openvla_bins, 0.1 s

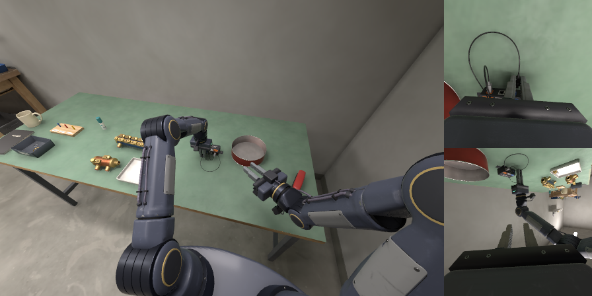R 103 74 602, -57 -46 68, -82 42 -40, 24. L -111 41 951, 0 68 73, -97 -17 16, 9. Camera 1544, 0 -69 -72

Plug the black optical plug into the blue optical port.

128 128 128 128 128 128 55 130 127 129 128 128 128 0
